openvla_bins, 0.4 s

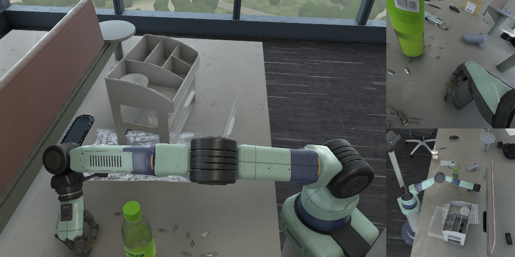R -259 299 842, 29 75 59, -11 64 -76, 6, tips 18 32 105, 18 63 108, 6 43 74, -10 40 66, -22 39 60. Camera 776, 0 -75 -66

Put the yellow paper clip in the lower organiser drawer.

128 129 128 128 128 128 1 128 131 128 129 124 128 128 128 128 128 128 128 128 128 128
